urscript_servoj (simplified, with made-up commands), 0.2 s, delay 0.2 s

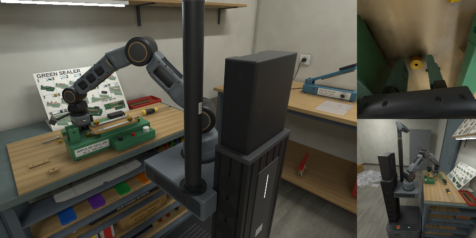R joints -38 35 90 0 55 -50, 459 311 36, 0 0 -100, 100 -3 0, 36. Torso joints 430. Base. Camera -452 576 467, 68 -62 -39, -68 -74 -2
servoj([-0.6630, 0.6137, 1.5725, 0.0002, 0.9538, -0.8737])
rq_move(158)
set_torso([0.430])
set_base([0.000, 0.000, 0.0000])

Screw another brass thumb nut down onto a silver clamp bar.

servoj([-0.6602, 0.6333, 1.5789, 0.0109, 0.9274, -0.8827])
rq_move(165)
